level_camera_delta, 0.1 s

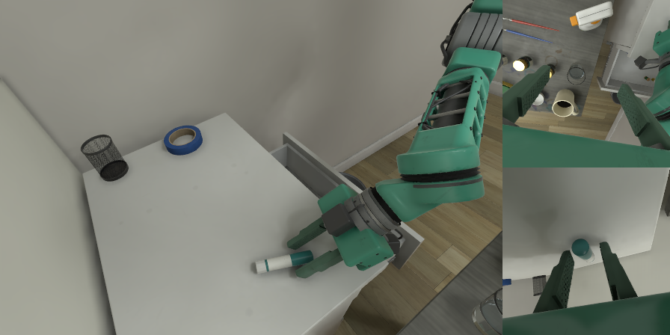R 34 419 188, -73 67 -13, 18 0 -98, 39. L 291 249 75, -8 100 2, -52 -6 85, 104. Camera 747, -7 71 70, 100 10 0

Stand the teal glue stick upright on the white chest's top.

R500500500500500500475 L500500500500500500500
